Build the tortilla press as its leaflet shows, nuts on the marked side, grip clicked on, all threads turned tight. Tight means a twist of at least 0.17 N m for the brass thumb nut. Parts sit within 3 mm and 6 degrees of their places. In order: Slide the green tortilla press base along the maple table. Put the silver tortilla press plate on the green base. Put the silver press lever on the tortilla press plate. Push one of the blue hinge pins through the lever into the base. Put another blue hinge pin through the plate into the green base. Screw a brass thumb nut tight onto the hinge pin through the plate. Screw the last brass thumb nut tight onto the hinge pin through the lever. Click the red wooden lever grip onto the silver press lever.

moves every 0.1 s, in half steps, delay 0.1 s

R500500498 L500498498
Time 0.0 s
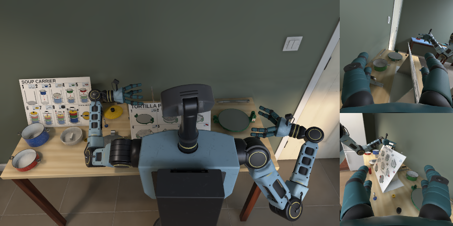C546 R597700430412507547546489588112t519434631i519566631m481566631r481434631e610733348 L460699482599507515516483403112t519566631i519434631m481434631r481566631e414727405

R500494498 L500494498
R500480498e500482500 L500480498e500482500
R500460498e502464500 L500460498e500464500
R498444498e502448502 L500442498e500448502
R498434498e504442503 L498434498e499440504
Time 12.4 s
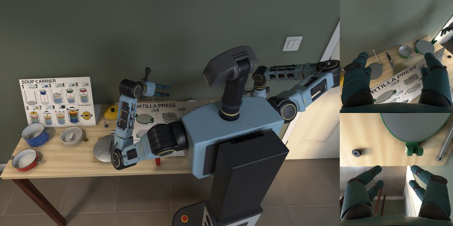C546 R623739497515599500499500600059t519462631i519537631m481537631r481463631e663651448 L483680472539557572588500452112t519566631i519434631m481434631r481566631e449715395

R502432496e502444496 L499432497e496438509
R502430496e502442496 L500432496e496436509
R499436497e500442500 L501436498e497440505
R499440497e499442502 L501440498e499442502
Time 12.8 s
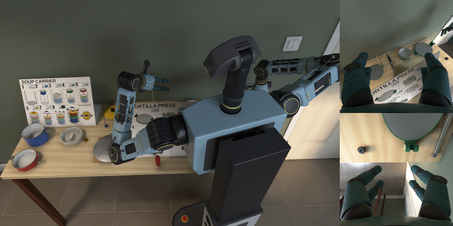C546 R623729497515599500499500600059t519462631i519537631m481537631r481463631e664643447 L483671472539557572588500452112t519566631i519434631m481434631r481566631e448707396

R499442497e498440504 L499442497e500442500
R501444498e498440504 L499444497e501444498
R502452496e495442506 L500454496e504450491
R501468498e494456508 L500470496e505466489
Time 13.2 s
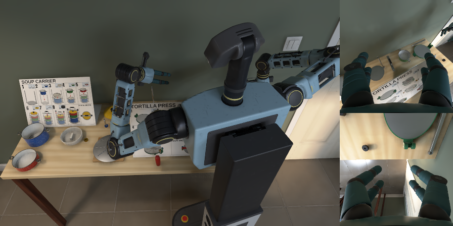C546 R623720497515599500499500600059t519462631i519537631m481537631r481463631e664634447 L483662472539557572588500452112t519566631i519434631m481434631r481566631e448698396

Le504482491
R499494497 L499494497
hold
hold
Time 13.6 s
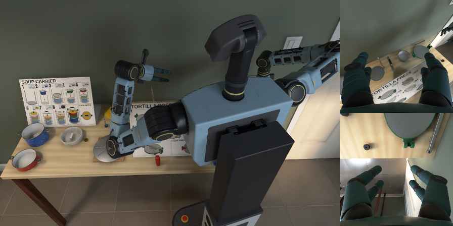C546 R623717497515599500499500600059t519462631i519537631m481537631r481463631e663629448 L483659472539557572588500452112t519566631i519434631m481434631r481566631e449693395

hold
hold
R504498500
R521498508503504499500
R545500518507508499500e521534475
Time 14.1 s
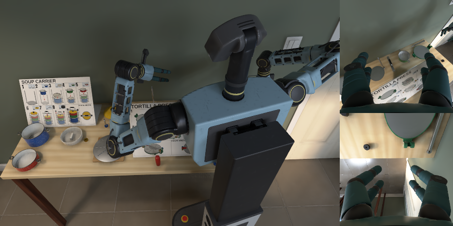C546 R623717497515599500499500600059t519462631i519537631m481537631r481463631e663629448 L483659472539557572588500452112t519566631i519434631m481434631r481566631e449693395

R569508527511514501500e535564455
R582522529511518501500e537598447
R579544525508518502500e525626450
R555566520503514504500e509652460
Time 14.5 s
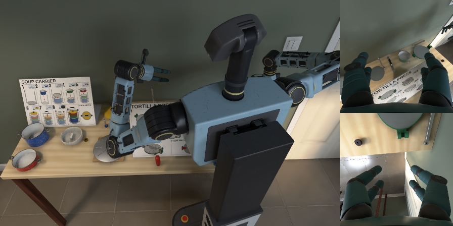C546 R633719501515599504506495600059t519462631i519537631m481537631r481463631e668637442 L483659472539557572588500452112t519566631i519434631m481434631r481566631e449693395

R513584520499506506500e485666477
R465592521496496507500e458670499
R423586525494488508500e434660521
R398570526495482506500e422634536
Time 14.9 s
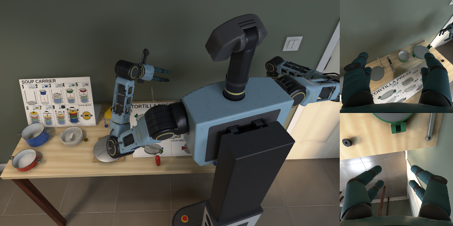C546 R636732505511599502510497599059t519462631i519538631m481538631r481463631e668661437 L483659472539557572588500452112t519566631i519434631m481434631r481566631e449693395

R394550526496480505500e422602540
R410532520497482501500
R440516513
R469504505500492500500
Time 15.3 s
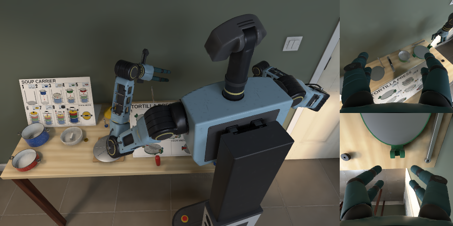C546 R621740509508600499500500600059t519462631i519538631m481538631r481463631e656679442 L483659472539557572588500452112t519566631i519434631m481434631r481566631e449693395

hold
hold
R499500497502500501500
hold
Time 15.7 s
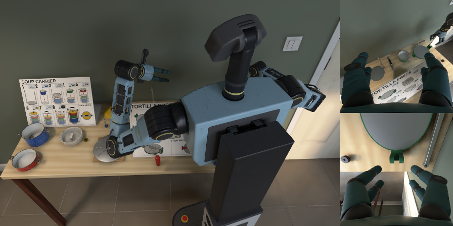C546 R619740509508600500498500600059t519462631i519538631m481538631r481463631e654681444 L483659471539557572588500452112t519566631i519434631m481434631r481566631e449693395

hold
R501504498
R501510498
R501522498
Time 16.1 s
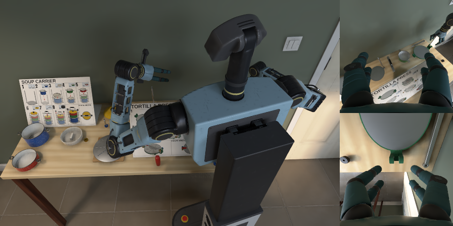C546 R619741509508600500498500600059t519462631i519538631m481538631r481463631e654681444 L483659472539557572588500452112t519566631i519434631m481434631r481566631e449693395

R501534498
R503546499500498500500
R503554499
R503556499
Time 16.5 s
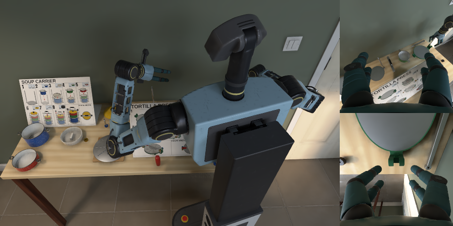C546 R619747510508600500498500600059t519462631i519538631m481538631r481463631e653683444 L483659472539557572588500452112t519566631i519434631m481434631r481566631e449693395

R503552499
R503540499
R501528498503500499500
hold
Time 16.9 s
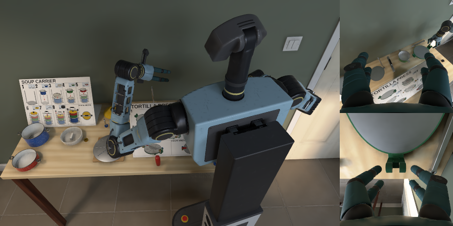C546 R619755510508600500498500600059t519462631i519538631m481538631r481463631e651686443 L483659472539557572588500452112t519566631i519434631m481434631r481566631e449693395

hold
hold
hold
Rt500505500i500495500m500495500r500505500
hold
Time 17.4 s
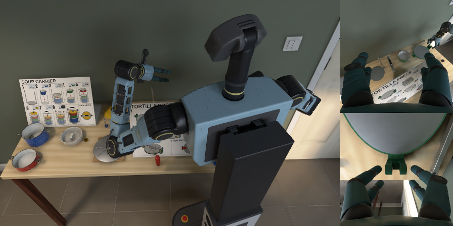C546 R619756510508600501497499600059t519462631i519538631m481538631r481463631e650686443 L483659472539557572588500452112t519566631i519434631m481434631r481566631e449693395

Rt500505500i500495500m500495500r500505500
Rt500505500i500495500m500495500r500505500
Rt500505500i500495500m500495500r500505500
Rt500505500i500495500m500495500r500505500
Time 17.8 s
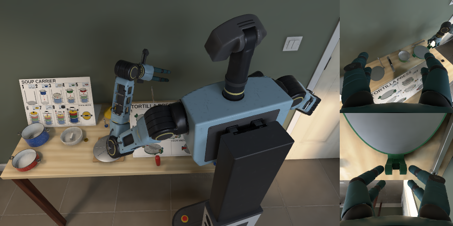C546 R619756510508600501497499600049t519468631i519533631m481533631r481467631e650686443 L483659472539557572588500452112t519566631i519434631m481434631r481566631e449693395

Rt500505500i500495500m500495500r500505500
Rt500505500i500495500m500495500r500505500
Rt500501500i500495500m500495500r500505500
Ri500494500m500494500r500506500
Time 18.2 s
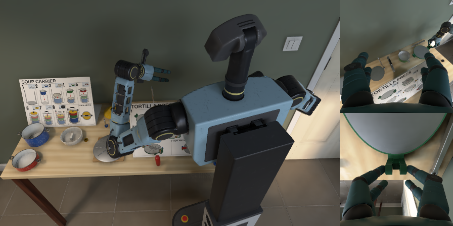C546 R619756510508600501497499600039t519473631i519527631m481527631r481473631e650686443 L483659472539557572588500452112t519566631i519434631m481434631r481566631e449693395

Ri500499500m500494500r500506500
R501500498m500494500r500506500
Rm500494500r500506500
Rm500494500r500506500
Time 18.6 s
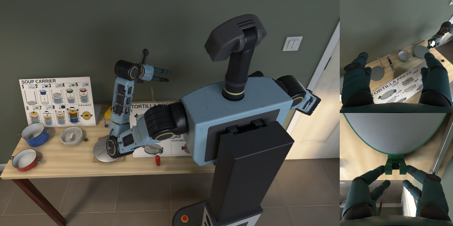C546 R619756510508600501497499600038t519472631i519526632m481521631r481479631e650686443 L483659472539557572588500452112t519566631i519434631m481434631r481566631e449693395

Rm500494500r500506500
Rm500494500r500506500
Rm500494500r500506500
Rm500494500r500506500
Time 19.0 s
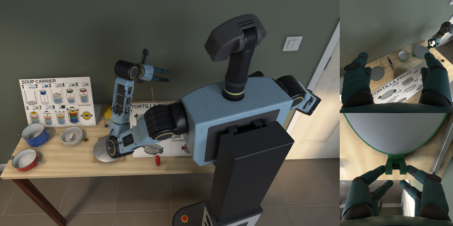C546 R619756510508600501497499600038t519472631i519527632m481514631r481486631e650686443 L483659472539557572588500452112t519566631i519434631m481434631r481566631e449693395

Rm500494500r500506500
Rm500494500r500506500
Ri500498500m500496500r500504500
Rt500512497i500481494m500485492r500515492
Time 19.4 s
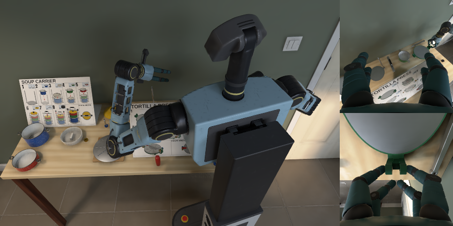C546 R619756510508600501497499600038t519472631i519527632m481508631r481492631e650686443 L483659472539557572588500452112t519566631i519434631m481434631r481566631e449693395

Rt500523492i500466485m500472480r500528480
Rt500530487i500456475m500463469r500537469
Ri500459476
R498500495499502502500t500529488i500458476
R494500490498504504500t500528488
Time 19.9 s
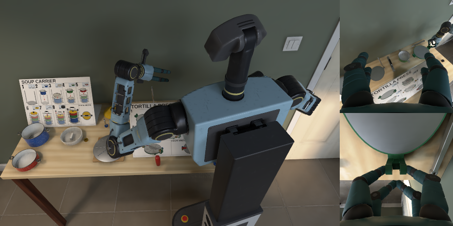C546 R619756510508600501497499600031t519476630i519523631m481505630r481495630e650686443 L483659472539557572588500452112t519566631i519434631m481434631r481566631e449693395

R485502481500508509500
R477502471500512513500
R470504456502518519500
R469504445502524523500
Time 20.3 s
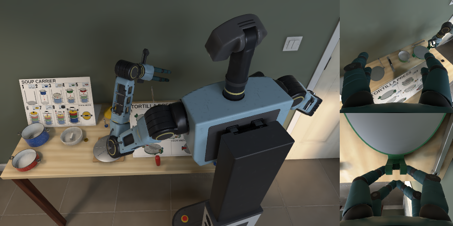C546 R618756508505600501501499600031t518476630i519523631m481505630r481495630e651686441 L483659472539557572588500452112t519566631i519434631m481434631r481566631e449693395

R474504434501530525500
R485504426501532525500
R499504424501532521500
R516504423501528516500
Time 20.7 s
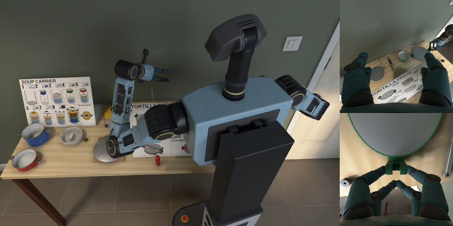C546 R614757500493600503516499599031t519477630i519524631m481505630r481495630e656685433 L483659472539557572588500452112t519566631i519434631m481434631r481566631e449693395

R531502428499522506500
R544500433496516498500
R554498444495510488500
R561498452493504483500
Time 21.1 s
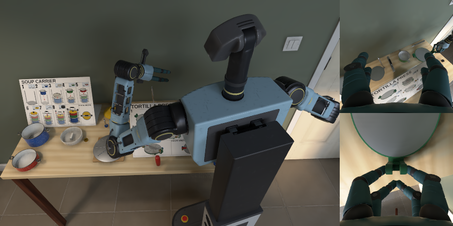C546 R617757489487599505530499595031t519476630i519523631m481505630r481495630e663680424 L482659472539557572588500452112t519566631i519434631m481434631r481566631e449693395

R566496466491496478500
R570496476489490472500
R571496492490482471500
R567496508491476469500
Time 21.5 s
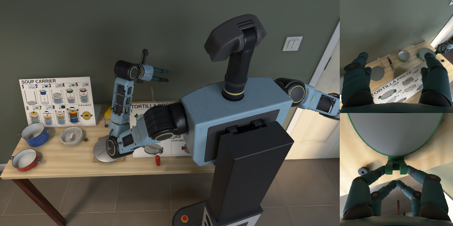C546 R627756483498600502530499595031t519476630i519523631m481505630r481495630e667673422 L482659472539557572588500452112t519566631i519434631m481434631r481566631e449693395

R558496526492468471500
R551496541494462472500
R538498554497456479500
R528498565499454484500
